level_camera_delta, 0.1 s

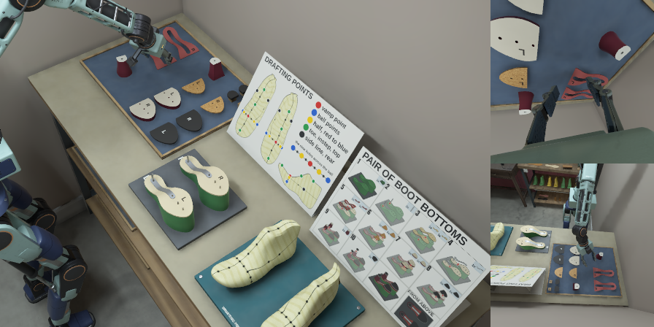R -290 1208 1465, 5 83 55, -94 -15 30, 67. Base. Camera 1323, 1 77 64, 100 -1 0

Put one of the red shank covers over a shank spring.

R489503531500482498500
